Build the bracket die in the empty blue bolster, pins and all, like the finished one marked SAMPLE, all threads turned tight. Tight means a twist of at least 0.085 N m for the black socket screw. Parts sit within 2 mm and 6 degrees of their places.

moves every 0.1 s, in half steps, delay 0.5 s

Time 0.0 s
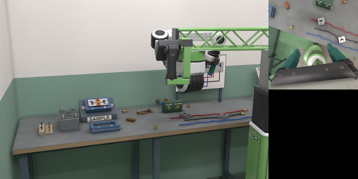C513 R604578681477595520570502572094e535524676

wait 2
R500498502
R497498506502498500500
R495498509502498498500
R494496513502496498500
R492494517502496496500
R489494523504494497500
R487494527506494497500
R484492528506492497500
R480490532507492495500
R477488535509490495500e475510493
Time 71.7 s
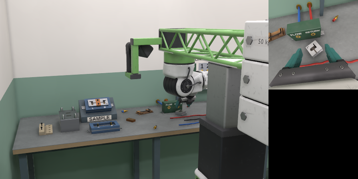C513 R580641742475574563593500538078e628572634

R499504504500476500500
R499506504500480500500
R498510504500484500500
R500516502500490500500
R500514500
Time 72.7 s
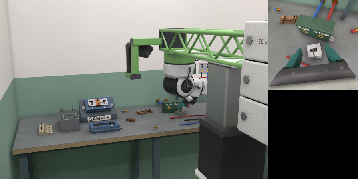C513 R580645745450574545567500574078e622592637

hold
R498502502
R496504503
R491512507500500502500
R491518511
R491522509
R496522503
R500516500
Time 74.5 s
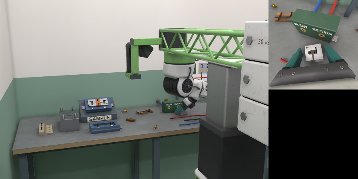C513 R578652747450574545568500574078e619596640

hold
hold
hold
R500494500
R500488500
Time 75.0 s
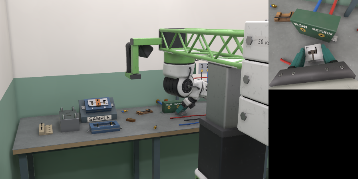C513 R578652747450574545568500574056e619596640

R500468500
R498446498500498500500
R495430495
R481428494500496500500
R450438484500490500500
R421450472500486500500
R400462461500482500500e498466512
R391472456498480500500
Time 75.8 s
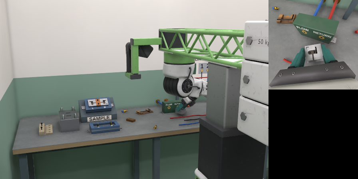C513 R577643747450574545567500574056e621591640

R385480451498478498500
R387482451500478498500
R387482449500478500500
R390484446500478500500
R390486444500476500500
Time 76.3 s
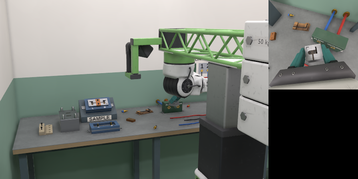C513 R559632740446575538558500581056e621581642

R392486444500476500500
R392488442500478500500
R393490440500478500500
R395492438500476500500
R397494436500476500500
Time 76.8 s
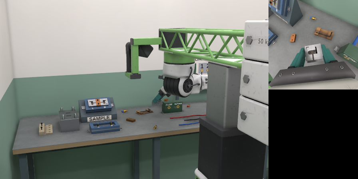C513 R525628726440576525538500592056e615577649

R399496435500476502500
R400498433500476502500
R402500431500476502500
R402502431500476502500
R406504432500478502500
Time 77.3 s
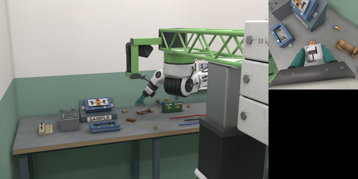C513 R499627712437576513520500598056e603575659

R408504430500478502500
R416506433500478502500
R423508438500480502500
R434508445500482502500
R444506452500486502500
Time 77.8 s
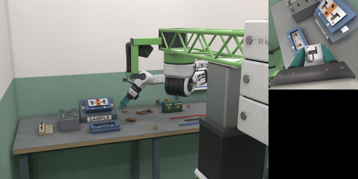C513 R471628694435576498498500600056e586576669

R453508460500488502500
R462508465500490502500
R471512474500492502500
R478514481500494502500
R485520488
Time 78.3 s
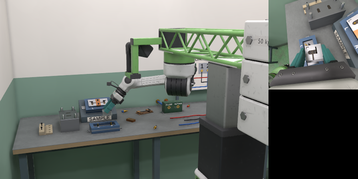C513 R449631677435575485478500598056e568580674

R495522493500498500500
R498516498
R500508498
hold
hold
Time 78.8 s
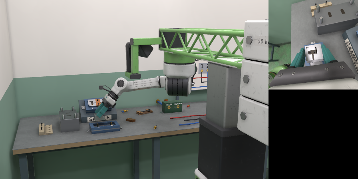C513 R441635670436574481472500596056e561584674

hold
hold
hold
R500498500
R500502500
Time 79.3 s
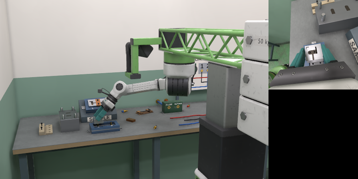C513 R441639670436574480471500596056e560585674

R502508500500500502500
R502512502
R502512502
R500510500
R500508500
R500508500
R500508498
R502510500
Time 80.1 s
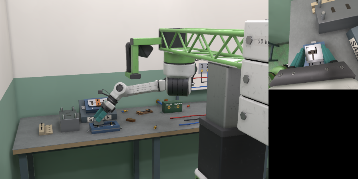C513 R441641670435574480471500596056e560588673

R500510500
R500506500
R500504500
R500500500
hold
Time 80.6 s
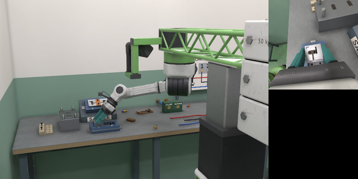C513 R441645670436574480471500596056e560590673

hold
R500500500500500500514
hold
hold
hold
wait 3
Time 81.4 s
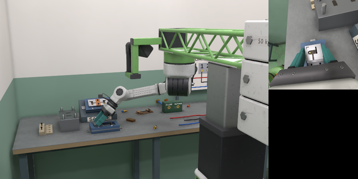C513 R441647670435574480471500596056e560591673

hold
R500496500
R500490500
R506476503500502500500
R515462508500506500508e517462506
R539456523502516498500e540448505
R566462539502528498500e567444498
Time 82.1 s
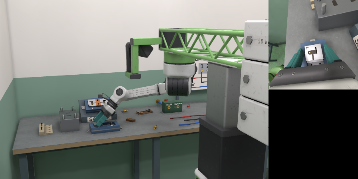C513 R441647670435574480471500596070e560591673

R588472554500536498500
R603480560498542498500
R611486561498544498500
R615490561501544496500
R615492559501544496500
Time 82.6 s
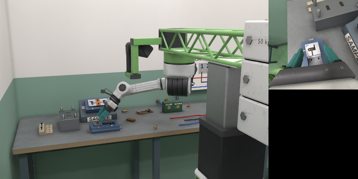C513 R451637676434575491486499599076e569581673

R618492557500546498500
R620492556498546498500
R620492554498546498500
R619496549500544498500
R615498545500542500500
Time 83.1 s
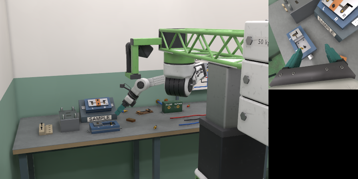C513 R478634691437576515523500597078e593566665

R614498541500540500500
R612498538500540498500
R612498536500540500500
R614500537500540500500e543494451
R617500535500540500500e538494452
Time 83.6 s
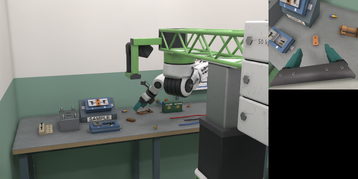C513 R510633704449576539561500579078e611556652

R615502531502540500500e536498452
R618504527502540500500
R618504527502540500500
R618504525502540498500
R618506521502538498500e523506463
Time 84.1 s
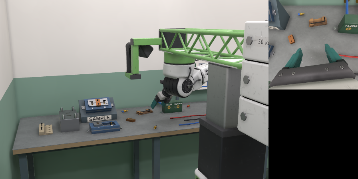C513 R545633714468576556587501549078e624555638

R619506519502538500500e521506464
R621506517502540500500e518512468
R621508515502538500500e516516472
R619508513502538498500e513516475
R620510509502538498500e511514479
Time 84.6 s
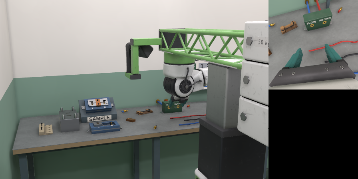C513 R576634721491575565599500514078e632557626

R618510507504536499500e511516477
R616512505504536499500e508514483
R610512504502534498500
R598510502502530498500
R589512499502528498500
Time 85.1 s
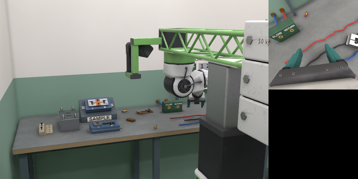C513 R609637724514574566598500479078e636560618

R575512497502524498500
R565510498502520498500
R553510497502516498500
R543512497502514498500
R533516498500510500500
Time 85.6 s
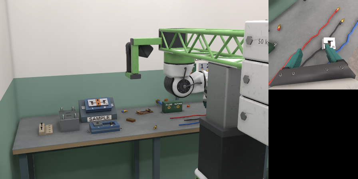C513 R636640724533572561588500452078e637565615

R520520499500506500500
R510516499
R504508501
R502502500
hold
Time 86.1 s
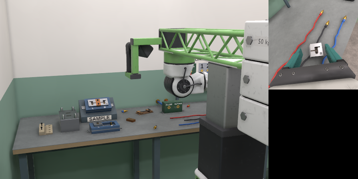C513 R647643723541571557581500442078e638569615

hold
hold
hold
R500502502
R501504504500502500500
R505512509
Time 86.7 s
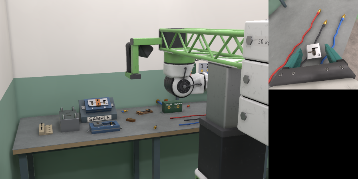C513 R649646723542571557581500441078e637571615

R508518513e494510513
R507524509e494508513
R503522504e495514511
R500514502
R500506500
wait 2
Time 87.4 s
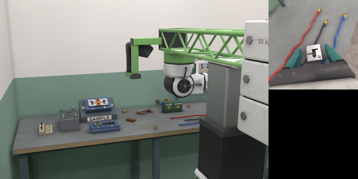C513 R650651726542571556580500440078e636573618

R500500500500500500460
R500500500500500500460
R500500500500500500460
hold
R500500500500500500465
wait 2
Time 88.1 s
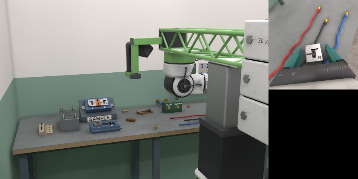C513 R651652726542571557580500440078e636575618

hold
hold
hold
R498494500
R498488500
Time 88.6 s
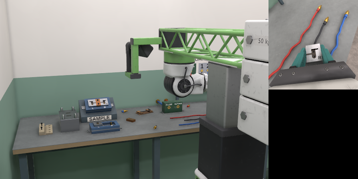C513 R651652726542571556580500440050e636575618

R500470500
R500450500
R492434499
R480430499
R452440498500496500500
R420454498500490500500e495460507
R393466499498488502500
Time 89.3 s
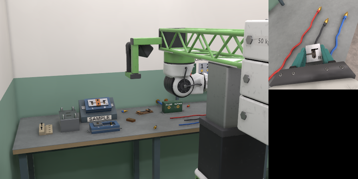C513 R650645726542571556580500440050e636572618

R380474495498486502500
R372478494498486502500
R372482490498486502500
R373484488498484502500e481486536
R373484486500484500500e479484538
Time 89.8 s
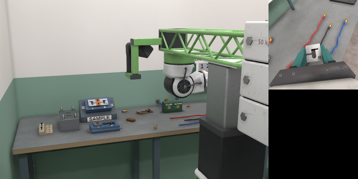C513 R634634726539572558583500445050e636562618

R373486484500484500500e474488543
R374488480498484502500e472494545
R376488478498484502500e468494548
R374490476500484500500e463498554
R376492474500482500500e457498555
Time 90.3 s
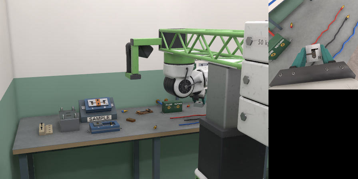C513 R600629723530573561590500457050e632557626

R377492472500482502500e455502555
R377494468498482502500e451504556
R377492466500482500500e442500559
R380496464500482500500e434504560
R382496463500482500500e430506558
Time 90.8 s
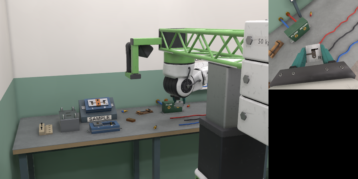C513 R567627718520574564596500471050e622556640

R384498461500480500500e424506555
R384500459502480500500
R385500457502482500500
R385500455502482500500
R387502453502480500500
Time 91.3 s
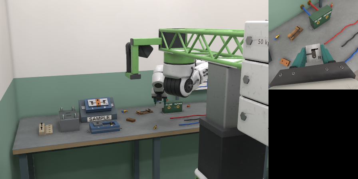C513 R531627708507575566599500489050e607558656

R391504454502480502500e405512534
R397504455502482502500e406508528
R401504455504484501500
R409504454504484501500
R419506457502486500500
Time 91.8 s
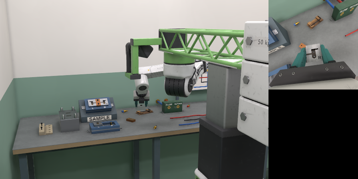C513 R503628698497574567600500505050e584562669

R430506465502488500500
R438506468502490500500
R449506471502490502500
R457508474502492502500
R466512480502494500500
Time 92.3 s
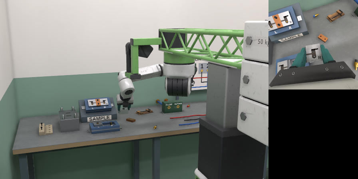C513 R477630687486572568598500520050e560565675

R474516485502496500500
R485520492
R493522495500498500500
R499516496500498500500
R500506498
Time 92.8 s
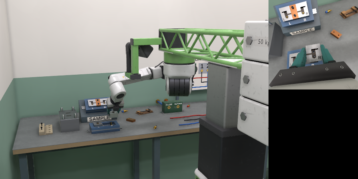C513 R463634680481571568596500528050e547569676

R500500498
hold
hold
hold
hold
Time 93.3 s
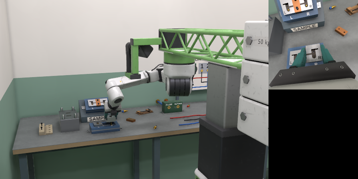C513 R461638679480571567596500529050e544573676

R500498498
R500502498
R500510498e496502499
R500514498e496504499
R500512498e496504499
R502510498
R500508500
R500508500
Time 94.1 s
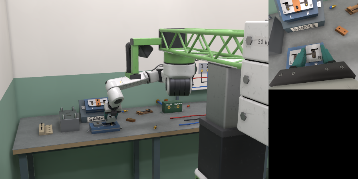C513 R461640679479571567596500529050e544574676

R500508498
R502508498
R502506500
R502506500
R502504500
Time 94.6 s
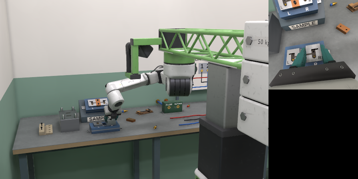C513 R461643679480571567596500529050e543575676

R502502498
hold
hold
R502500500500500500514
hold
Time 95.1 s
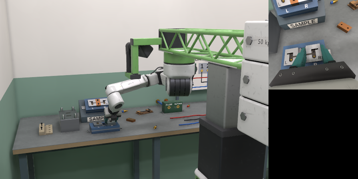C513 R461646679479571567596500529050e543577675

hold
hold
hold
R500500498
hold
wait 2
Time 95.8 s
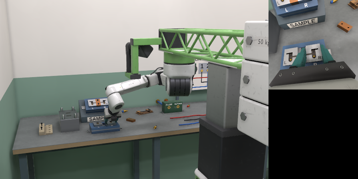C513 R461647679479571568596500529054e543577675

R500496500
R500490500
R502476502500502500500
R507464507500506500514
R519460523498518500500
R531462538496530499500
R542472550496540499500
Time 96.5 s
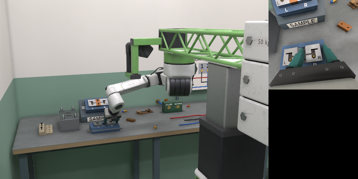C513 R461646679479571567596500529064e543577675

R549484557496546499500
R551494559494548499500
R551500557494548499500e502486500
R548504552496544499500e500476502
R540506547498538500500e504490502
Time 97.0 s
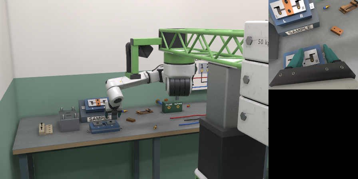C513 R466637685490572568599501513076e546573676

R537510541496534501500e506504501
R534512537496532501500e506510501
R530512534498528500500e504514501
R526512530498524500500
R523514525500522502500
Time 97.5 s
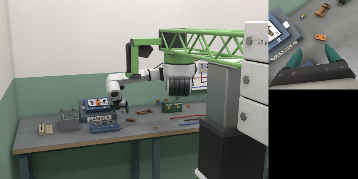C513 R481637701521575562595500468078e548571676

R519516523500520502500
R514522518500514500500
R511526511500510500500
R507530507
R504532502500502500500
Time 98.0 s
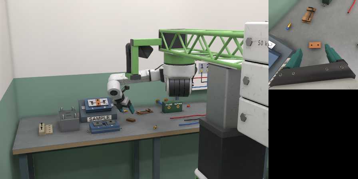C513 R489641709535577553583500445078e548575676

R500522500
R500510500
R500504500
hold
hold
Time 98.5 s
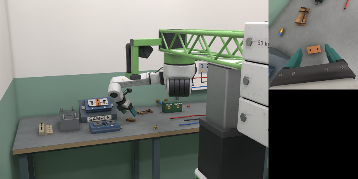C513 R491647712539578550579500438078e548579675

hold
hold
R502500502
R505502505
R509508511
